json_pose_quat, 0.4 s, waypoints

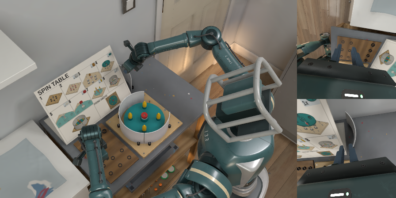R 642 -179 159, 45 -5 -89, -10 -99 1, 15. L 453 293 167, 0 0 -100, 96 -29 0, 31. Base. Camera 12 646 1282, 31 -52 -80, -84 -54 2
{"right": {"position": [0.642, -0.179, 0.159], "rotation": [0.015, 0.972, -0.049, 0.230], "gripper": 0.015}, "left": {"position": [0.453, 0.293, 0.167], "rotation": [0.001, -0.803, -0.596, -0.002], "gripper": 0.031}, "base": [0.000, 0.000, 0.000]}

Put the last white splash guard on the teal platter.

{"right": {"position": [0.662, -0.214, 0.122], "rotation": [0.076, 0.921, -0.248, 0.289]}}
